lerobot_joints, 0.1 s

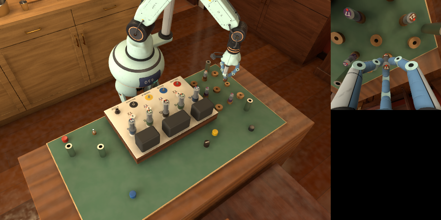R joints -34 20 106 -6 47 -79, 381 261 99, 0 0 -100, -45 90 0, 13, tips 0 -13 145, 13 7 146, -13 7 145. Torso joints 269. Base. Camera 1014 -583 999, -52 38 -77, 57 82 3
{"j1.pos": -33.8, "j2.pos": 20.5, "j3.pos": 105.7, "j4.pos": -6.3, "j5.pos": 47.3, "j6.pos": -78.6, "grip.pos": 9, "thumb_x.pos": 0.0, "thumb_y.pos": -13.2, "thumb_z.pos": 145.4, "index_x.pos": 13.0, "index_y.pos": 7.4, "index_z.pos": 146.1, "middle_x.pos": -12.6, "middle_y.pos": 7.4, "middle_z.pos": 145.4, "t1.pos": 268.7, "forward.pos": 0.0, "left.pos": 0.0, "turn_left.pos": 0.0}

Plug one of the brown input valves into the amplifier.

{"j1.pos": -29.5, "j2.pos": 14.6, "j3.pos": 110.7, "j4.pos": -5.5, "j5.pos": 47.8, "j6.pos": -77.9, "grip.pos": 20, "thumb_x.pos": 0.0, "thumb_y.pos": 14.5, "thumb_z.pos": 126.6, "index_x.pos": -23.0, "index_y.pos": -13.6, "index_z.pos": 113.2, "middle_x.pos": 22.4, "middle_y.pos": -12.6, "middle_z.pos": 114.4, "t1.pos": 268.7, "forward.pos": -0.1, "left.pos": 0.0, "turn_left.pos": 0.0}
